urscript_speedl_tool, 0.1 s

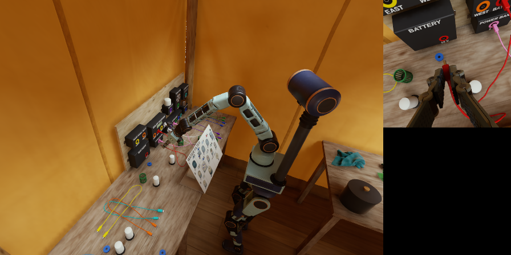R -142 953 1013, -50 83 24, 42 -1 91, 12. Base. Camera 1184, 3 61 79, 100 -5 0

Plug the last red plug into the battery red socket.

speedl(in_tool([-0.064, -0.007, 0.263, 0.06, 0.01, -0.04]), a=5)
rq_move(255)
set_base([0.000, 0.000, 0.00])
